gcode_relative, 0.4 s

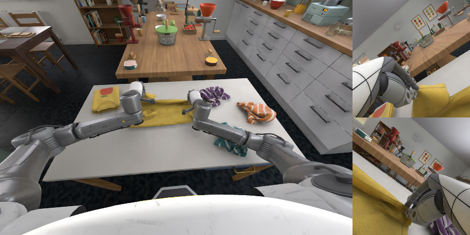R 684 -148 850, 50 0 -87, 87 0 50, 0, tips 18 47 132, 25 61 135, 6 60 135, -11 56 132. L 686 149 928, 47 3 -88, -88 -6 -47, 0, tips 18 -49 132, 25 -62 136, 6 -55 134, -11 -54 131. Base. Camera 130 -6 1411, 60 -5 -80, -9 -100 0

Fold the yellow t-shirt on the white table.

T1 G91 G1 X-12.3 Y-0.9 Z2.4 A-0.1 B-4.3 C0.0 S0.0
T2 G91 G1 X-32.1 Y0.9 Z-4.4 A0.2 B-5.0 C-0.8 S0.0
